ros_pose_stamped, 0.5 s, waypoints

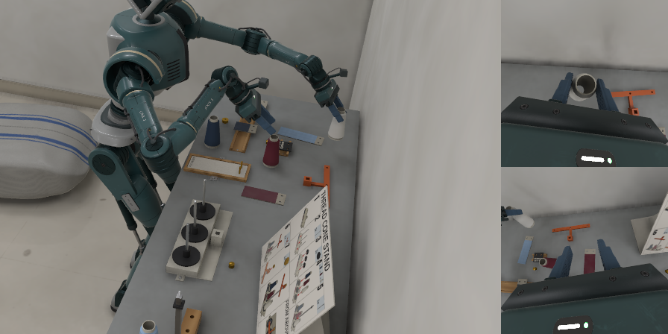R 474 -213 295, 70 12 -70, 17 -99 0, 48. L 694 125 168, 65 -11 -76, -17 -98 0, 43. Base. Camera 582 -1741 1283, -8 79 -60, 98 17 9
right_pose: {position: {x: 0.4742, y: -0.2127, z: 0.2952}, orientation: {x: -0.919, y: -0.076, z: -0.386, w: 0.033}}
right_gripper: {position: 0.0478}
left_pose: {position: {x: 0.6938, y: 0.1252, z: 0.1684}, orientation: {x: 0.933, y: -0.082, z: 0.349, w: 0.031}}
left_gripper: {position: 0.0428}
base: {forward: 0.0000, left: 0.0000, turn_left: 0.000}

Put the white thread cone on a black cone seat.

right_pose: {position: {x: 0.4742, y: -0.2129, z: 0.2952}, orientation: {x: -0.919, y: -0.076, z: -0.386, w: 0.032}}
left_pose: {position: {x: 0.6802, y: 0.1247, z: 0.1941}, orientation: {x: 0.934, y: -0.082, z: 0.347, w: 0.031}}
left_gripper: {position: 0.0333}
base: {forward: 0.0000, left: -0.0001, turn_left: 0.000}
